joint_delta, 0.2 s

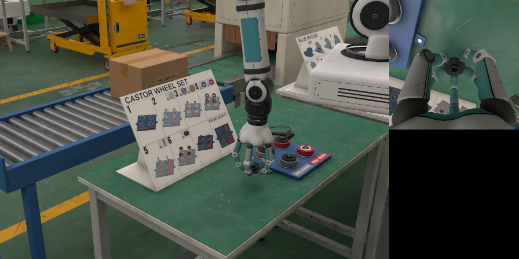R joints -2 55 134 0 -10 -50, 345 10 55, 0 0 -100, 62 79 0, 44, tips 0 -28 147, 28 -9 146, 18 25 147, -18 25 146, -28 -9 147. Torso joints 876. Base. Camera -47 1240 722, 40 -83 -39, -90 -44 1

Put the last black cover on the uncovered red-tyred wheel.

R576446547497508428485t500507497i492503497m494493497r505493497l509503497 B500500500
